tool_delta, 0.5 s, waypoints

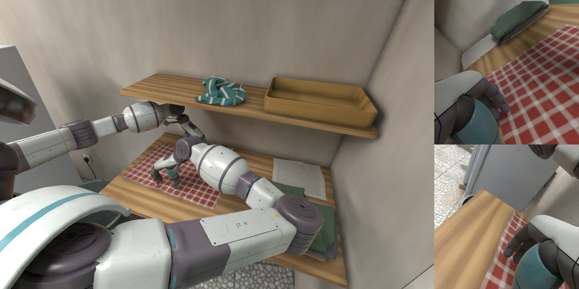R -215 681 668, -2 100 0, -92 -2 38, 69, tips 21 14 153, 30 102 154, 6 103 154. L -107 682 925, 1 100 -1, -93 1 38, 68, tips 21 -14 153, 30 -102 155, 5 -103 154. Base. Camera 1504, 1 57 82, 100 -2 0

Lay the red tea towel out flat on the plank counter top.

R504504522500500500501t500500500i499500500m500500500 L502496521500500500499t500500500i500501500m500500500 B500500500
